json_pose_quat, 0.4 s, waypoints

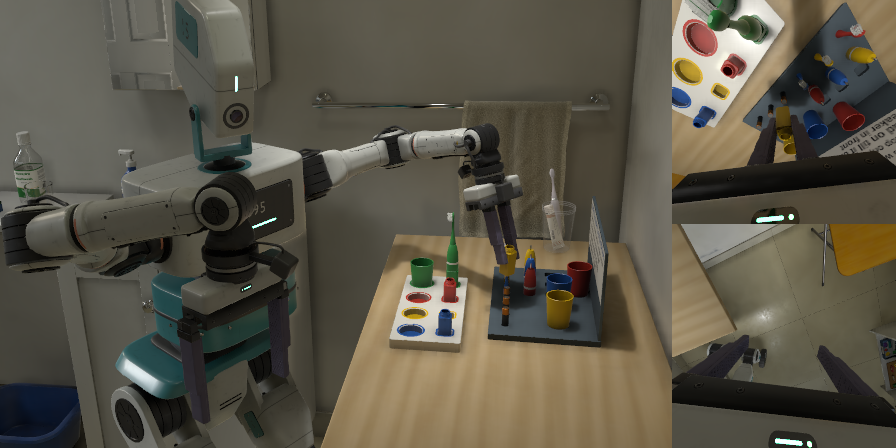R 497 -353 249, 0 0 -100, 0 -100 0, 128. L 401 486 130, 31 -4 -95, 19 98 2, 26. Base. Camera 1215 -937 816, -64 69 -35, 74 67 -4
{"right": {"position": [0.497, -0.353, 0.249], "rotation": [0.000, -1.000, 0.001, 0.000], "gripper": 0.128}, "left": {"position": [0.401, 0.486, 0.130], "rotation": [0.160, 0.094, 0.983, -0.006], "gripper": 0.026}, "base": [0.000, 0.000, 0.000]}

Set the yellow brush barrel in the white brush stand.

{"right": {"position": [0.497, -0.353, 0.250], "rotation": [0.000, -1.000, 0.000, 0.000]}, "left": {"position": [0.356, 0.395, 0.102], "rotation": [0.168, 0.380, 0.906, -0.076], "gripper": 0.020}}
